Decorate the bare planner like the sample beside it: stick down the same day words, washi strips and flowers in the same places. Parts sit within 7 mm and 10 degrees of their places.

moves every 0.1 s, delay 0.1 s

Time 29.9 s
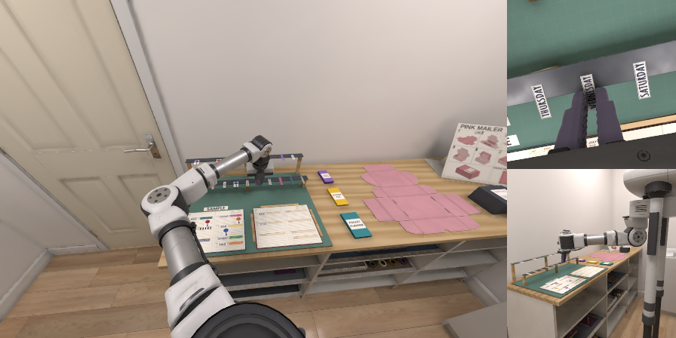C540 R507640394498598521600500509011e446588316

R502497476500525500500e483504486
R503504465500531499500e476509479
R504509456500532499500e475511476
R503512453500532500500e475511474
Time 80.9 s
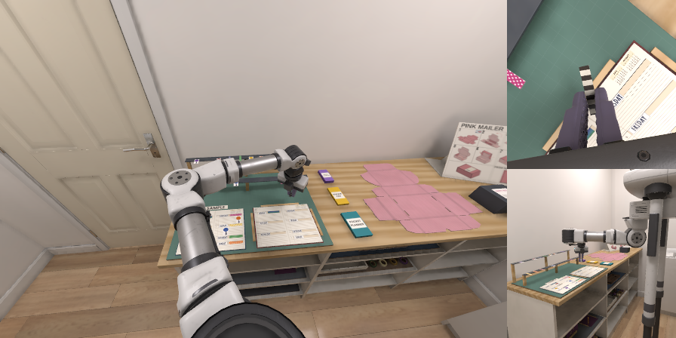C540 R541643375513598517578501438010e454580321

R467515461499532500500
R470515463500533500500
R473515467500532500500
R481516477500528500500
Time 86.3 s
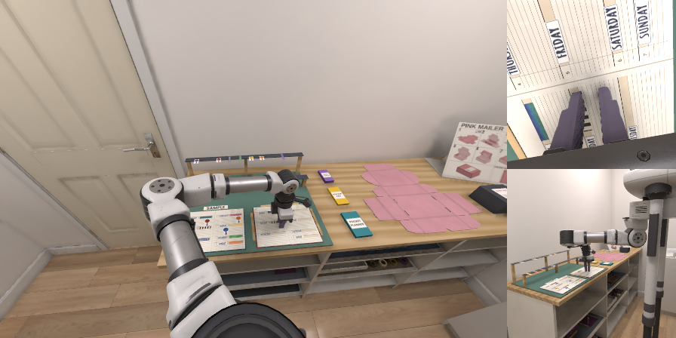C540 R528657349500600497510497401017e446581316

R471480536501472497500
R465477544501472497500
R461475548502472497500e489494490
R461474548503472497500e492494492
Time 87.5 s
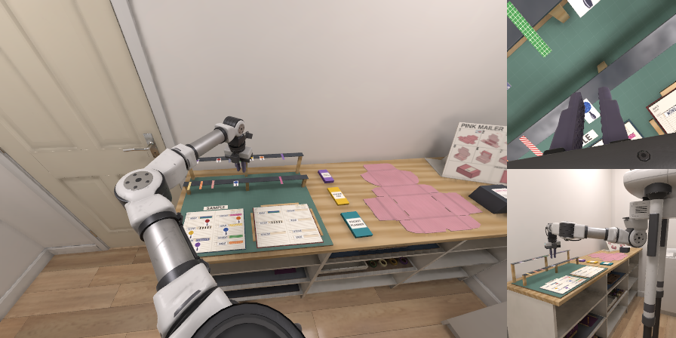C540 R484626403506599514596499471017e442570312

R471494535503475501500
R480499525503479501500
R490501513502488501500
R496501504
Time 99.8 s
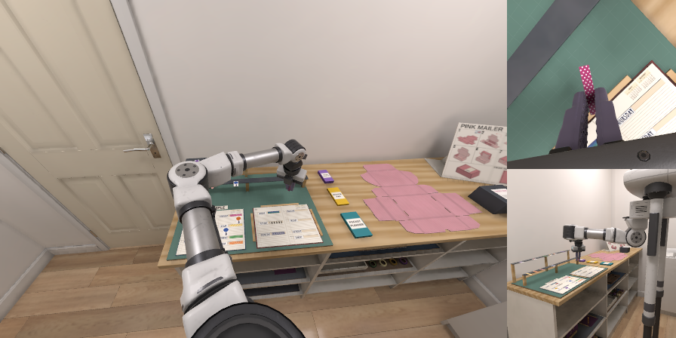C540 R544643382511598517582500442010e460577324

R516516476500533499500
R516517477500533499500
R515517479500532500500
R512517481500531500500
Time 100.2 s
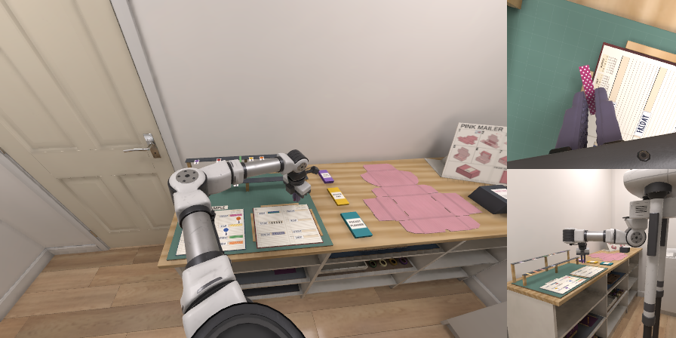C540 R550649374518598511551500414010e460581324

R508515487500528500500
R503512494500523499500
R501507499500514499500
R500502500500505500500
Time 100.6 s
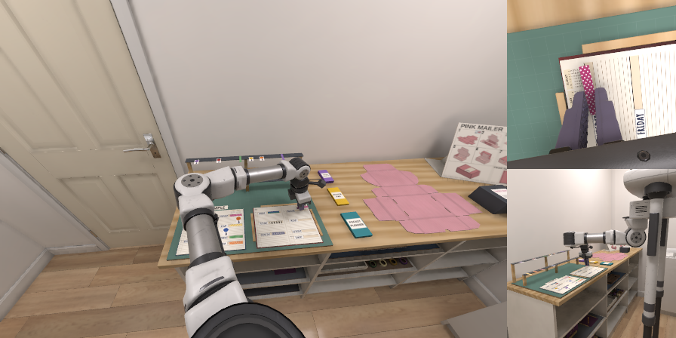C540 R553655368521598503514500401010e461586325

R500500500
hold
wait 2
R499500500
hold
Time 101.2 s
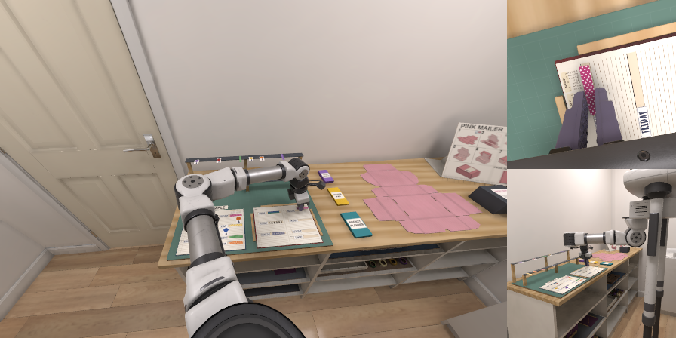C540 R553656368521598502509500400010e461586325

hold
hold
R500504500
R501507500
R501507500
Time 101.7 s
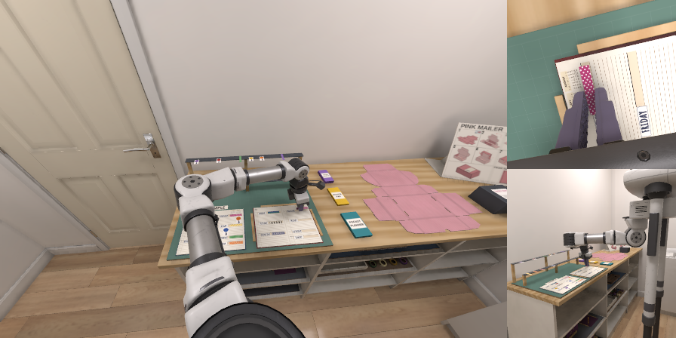C540 R553656368521598502509500400010e461587325

R501504500500500500507
hold
hold
hold
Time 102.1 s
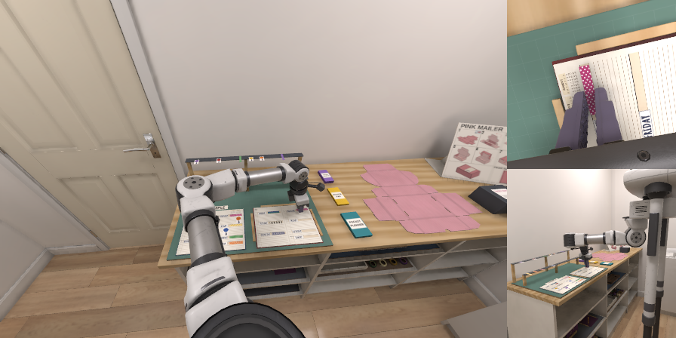C540 R553658368521598502509500400010e462588325

hold
hold
R500499500
R500496500
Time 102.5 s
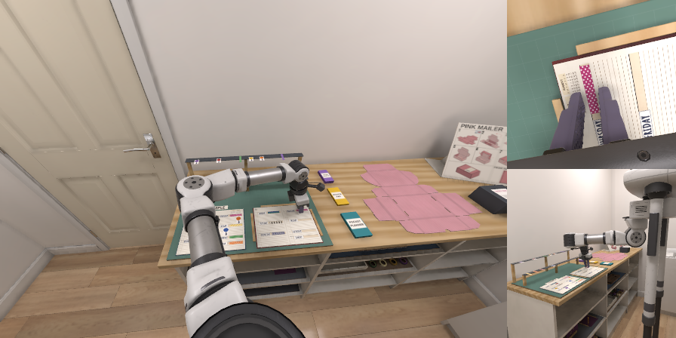C540 R553658368521598502509500400017e462588325

R500492500
hold
hold
hold
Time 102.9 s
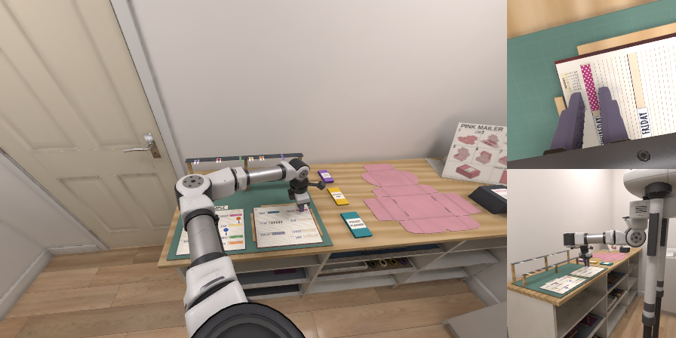C540 R553656368521598502509500400017e461586325

R496501493497501511500
R493503487494501521500
R496504489496501517500
R499506496498500507500
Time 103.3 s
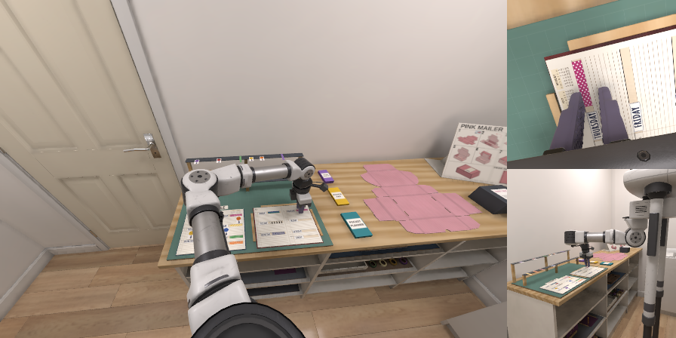C540 R552657365507600498509497400017e468583328

R499508500
R500508500
R501506500
hold
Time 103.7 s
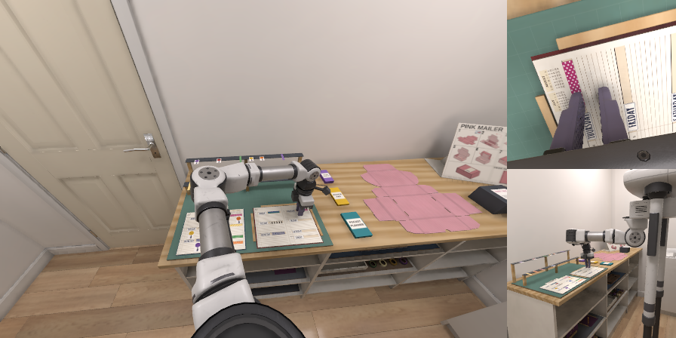C539 R552659365500600496509496400017e471582329

R502501500
R504497500
R510497500e506503502
R512499501
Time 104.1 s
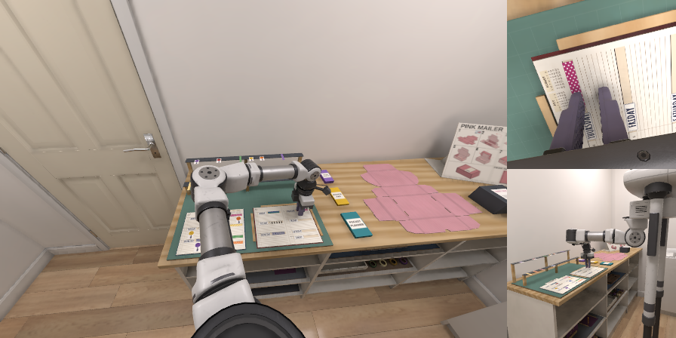C540 R553658364500600496509496400017e472582329

R509504501
R504508501
hold
R500506500500500500500
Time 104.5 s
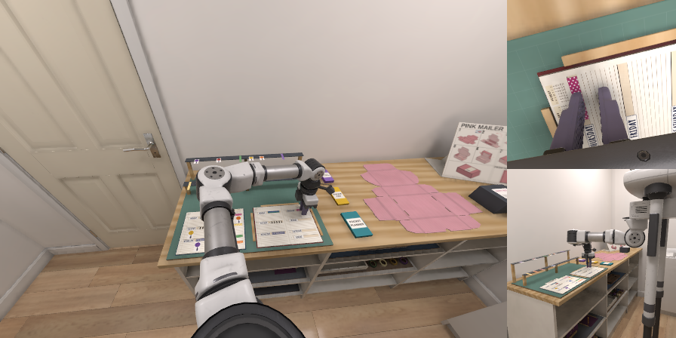C540 R556658365500600496509496400016e474583330

R502502500
R504498500
R509497501
R512499501
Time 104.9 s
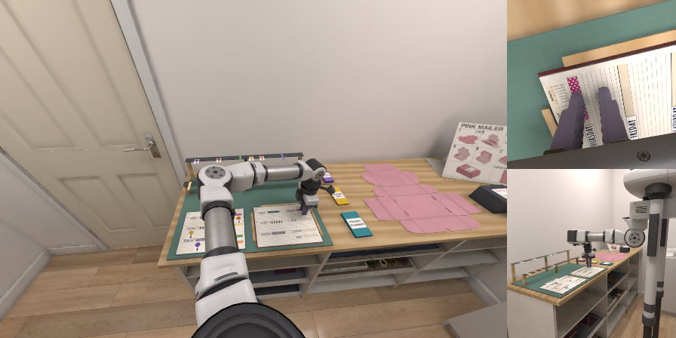C540 R556658365500600496509497400017e475582330

R509504500
R503508500
R500506501
hold
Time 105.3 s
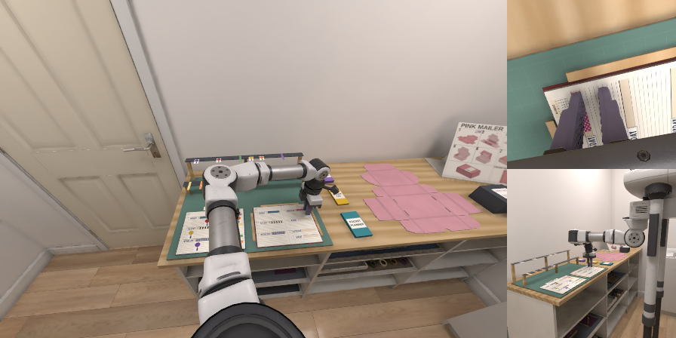C539 R560658365500600497509497400016e478583331

hold
R499499500
R497492501500499500500
R484488503500492499500
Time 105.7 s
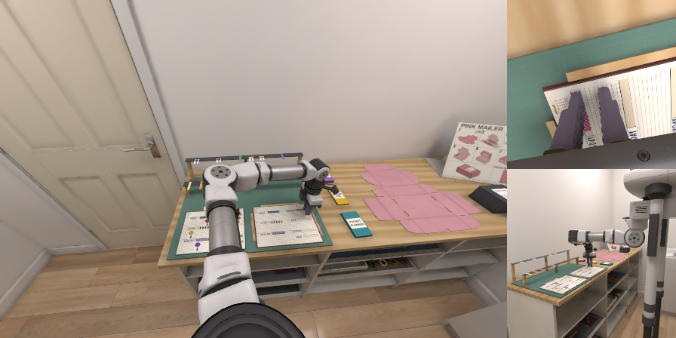C540 R559657365500600497510497401017e477582331

R469488505500484498500
R452490507501480497500
R442489509501480497500
R437488510501480498500
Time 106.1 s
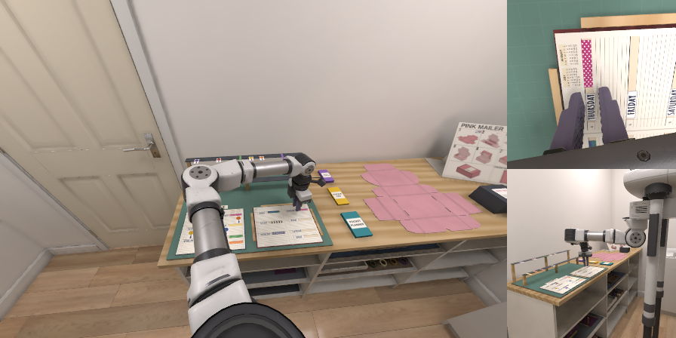C540 R545653367504600498531497405017e466580327

R437488510501480498500
R437488510502480498500
R437488511502480498500
R436488511502480499500
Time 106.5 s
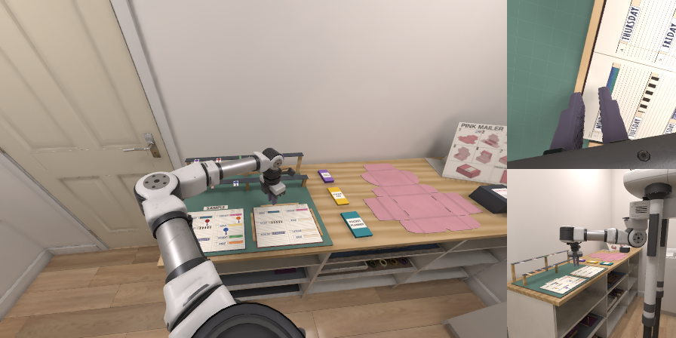C540 R515647372508600503560498420017e442576312

R436488511502479499500
R436488511502480499500
R436488511502480499500e476498472
R436489511502480499500
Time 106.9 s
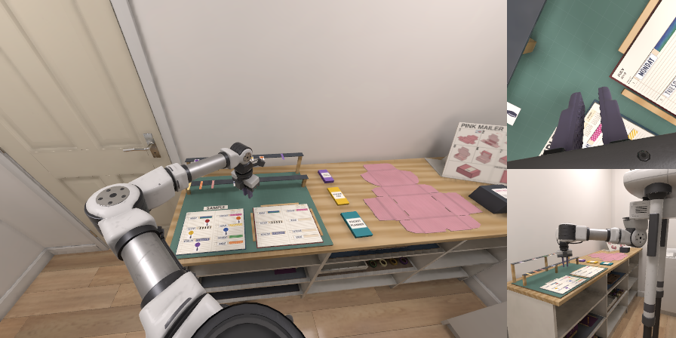C540 R491642376508599508578498438017e432574302

R436489511502480499500
R436490511502480499500
R436492511503480500500
R435495511503480500500
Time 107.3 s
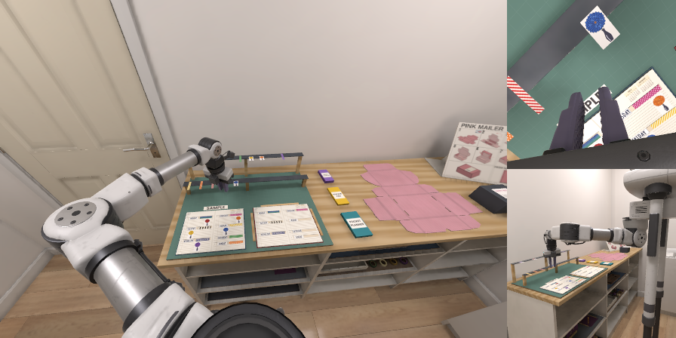C540 R464638381507599513593498463017e424573291

R435498511503480500500
R438500510503479500500
R444501509502480501500
R456501508502482501500
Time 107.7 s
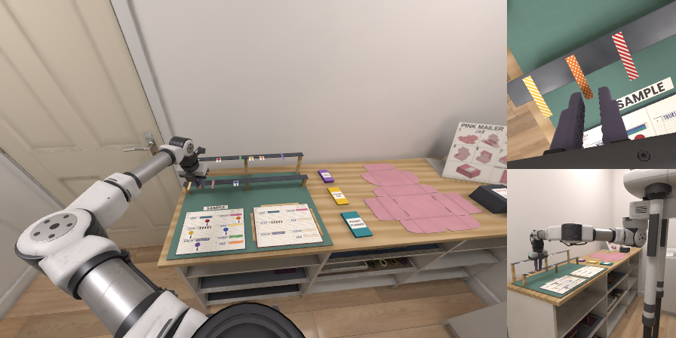C540 R438637385502598518600499492017e420573285

R469501506502486501500
R483500503502492501500
hold
R500500500500499500500
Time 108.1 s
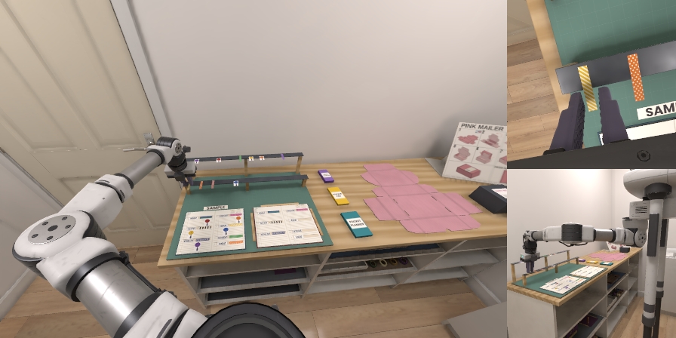C540 R426637387498598521600500509017e420573284

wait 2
R500500500
hold
R499503500
R498508499
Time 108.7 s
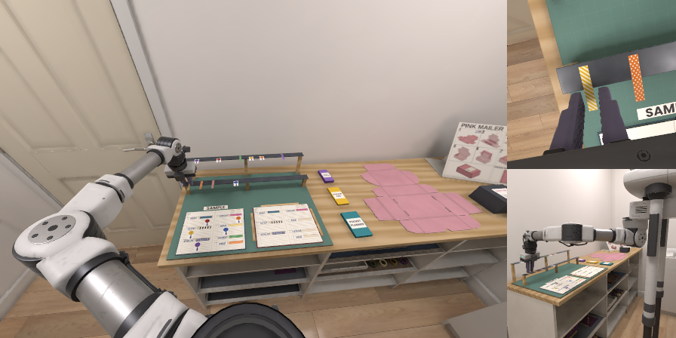C540 R426637387498598521600500510017e420573284

R498510499500500500497
R499507500
R500504500
R500502500500500500496
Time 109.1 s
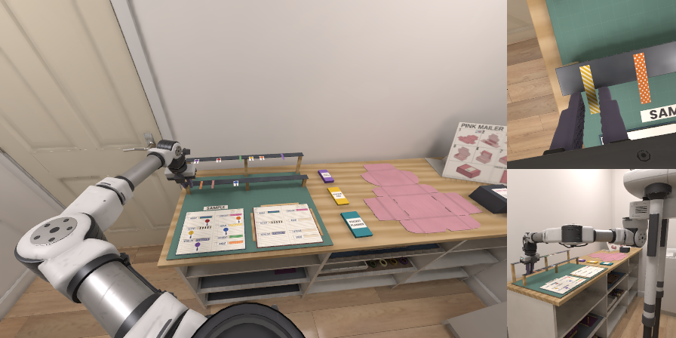C540 R426640387498598521600500510017e419575284

hold
R500500500500500500497
hold
R500500500500500500497
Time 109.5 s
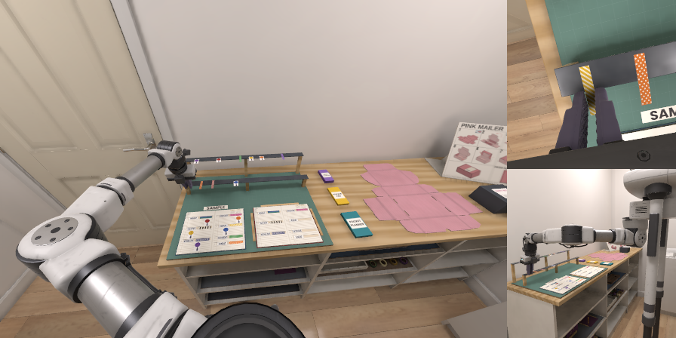C540 R426641386498598520600500509010e419575284

hold
hold
R500496500
R500490499
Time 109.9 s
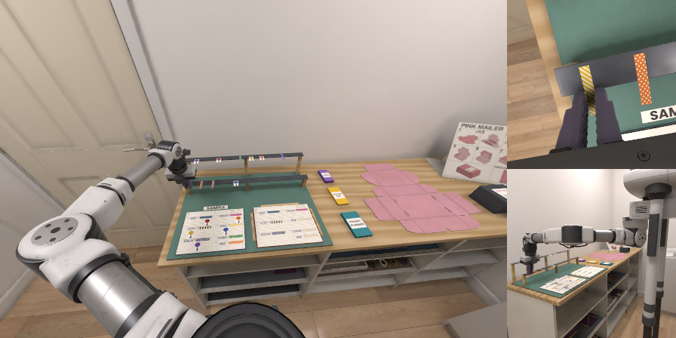C540 R426641386498598520600500509010e419575284

R508489496500505500500
R524493493500512500500
R541498490500518500500
R554500488500520500500
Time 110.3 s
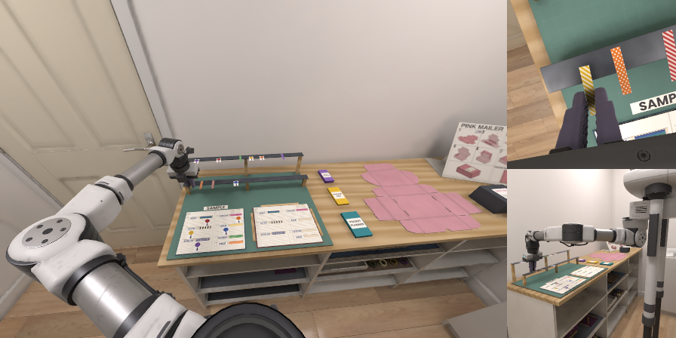C540 R432637385500598521600500498010e419573283

R561502486500521500500
R564504485500521500500
R565507485500520500500
R564508485500520500500
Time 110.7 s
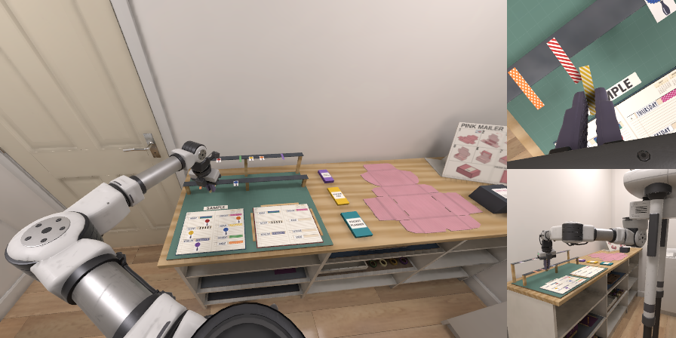C540 R457638379506598520595500469010e419573283

R563508484500520499500
R563508484500520499500e510508519
R563508485500520500500e513508523
R564508485500520500500
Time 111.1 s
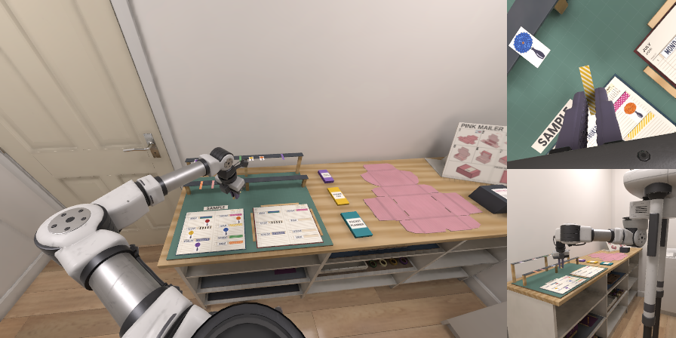C540 R484642372512598517582500443010e422575289

R563509484500520500500
R562509484500520499500
R562508485500520499500
R563508485500520500500
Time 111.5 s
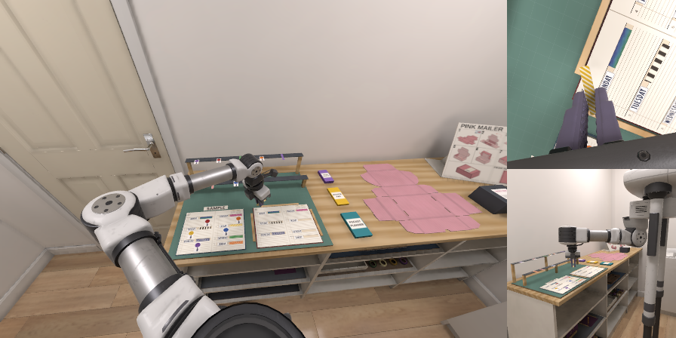C540 R511646366516598513562500422010e430577300

R563508485500520500500
R563509484500520500500
R560508485500520499500
R557508486500520499500
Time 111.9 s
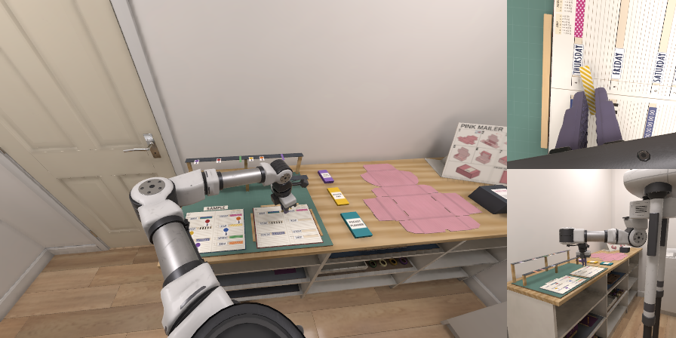C540 R537650359519598508537500407010e443579314

R545510489500519500500
R529514492500517500500
R514512496500512499500
R505506498
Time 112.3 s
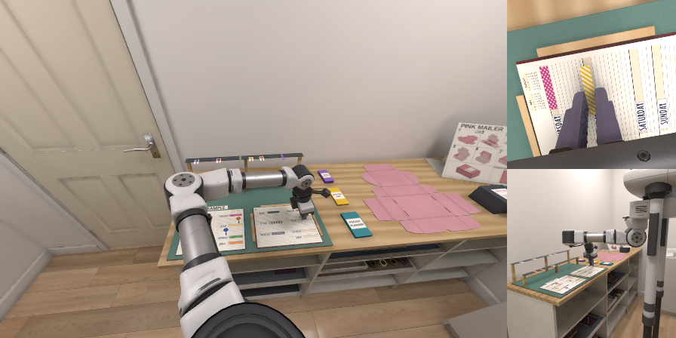C540 R554655355520598502511500401010e457583323

R501501500500501500500
R500500500
hold
R500503500
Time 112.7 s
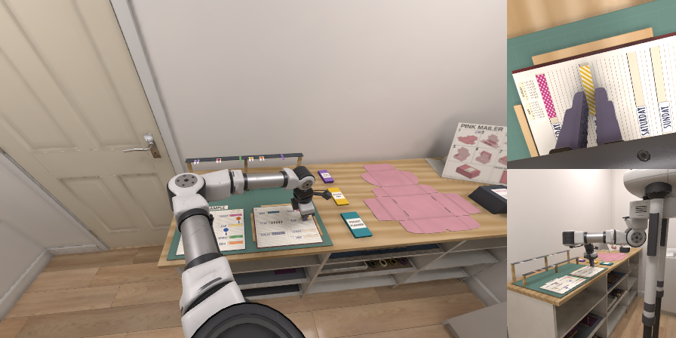C540 R554655355521598502509500400010e458584323

R500507501
R501508501
R501505500
R500502500500500500507
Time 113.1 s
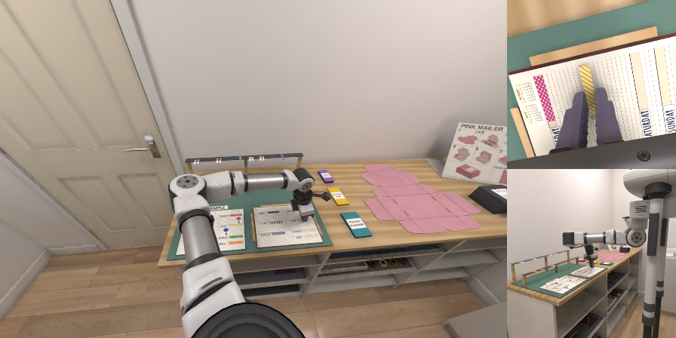C540 R555658355521598502509500400010e458585324

hold
hold
hold
hold
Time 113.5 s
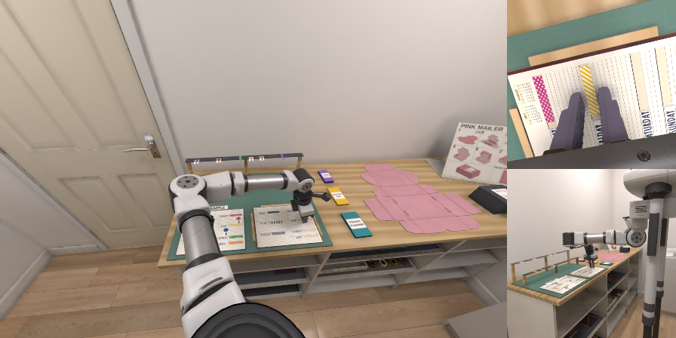C540 R555658355521598502509500400017e458585324

hold
R500498500
R500494500
R500492500
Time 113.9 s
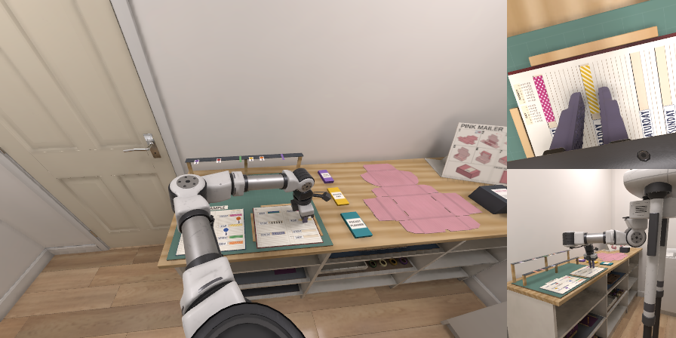C540 R555658355521598502509500400017e458585324

hold
hold
hold
R497501493497500511500
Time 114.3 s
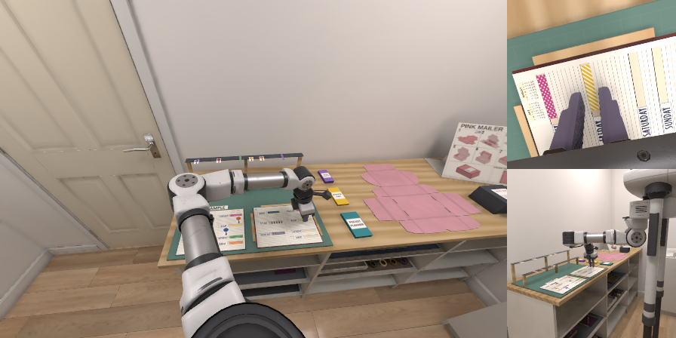C540 R555656355521598502509500400017e458584324

R494502487494500521500
R496503490496501517500
R498506496498500507500
R498508499
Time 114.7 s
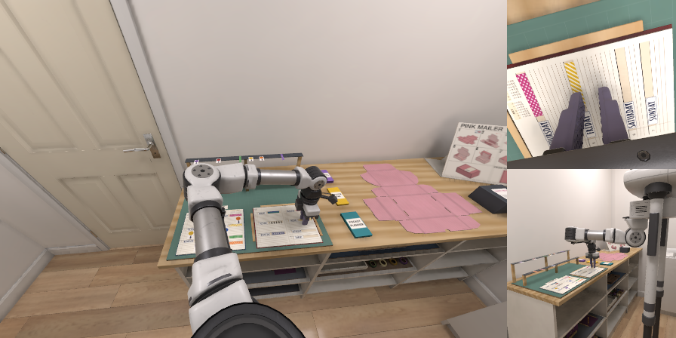C540 R553657352501600497509497400017e467579328

R500509500500500500500
R501506500
R501504500e500505500
R502500500e500504500
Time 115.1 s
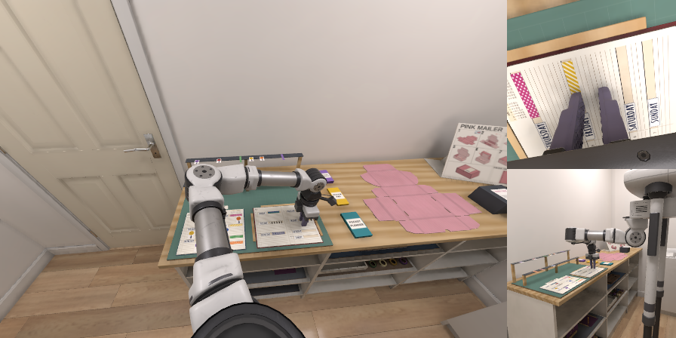C539 R553659352500600497509497400017e468580328

R505496500
R510496501
R512498501
R509504501
